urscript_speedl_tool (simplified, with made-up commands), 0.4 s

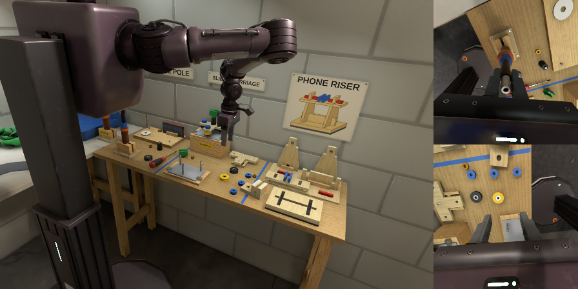R 66 438 934, 0 100 0, -48 0 -88, 50. L -437 417 1170, 1 100 0, 79 -1 62, 18. Base. Camera 649, 2 44 90, 100 -5 0

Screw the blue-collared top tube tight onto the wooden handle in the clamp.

right: speedl(in_tool([0.000, 0.000, 0.000, 0.00, 0.00, 0.00]), a=5)
right: rq_move(140)
left: speedl(in_tool([0.000, 0.001, -0.002, 0.00, 0.00, 0.06]), a=5)
left: rq_move(186)
set_base([0.000, 0.000, 0.000])
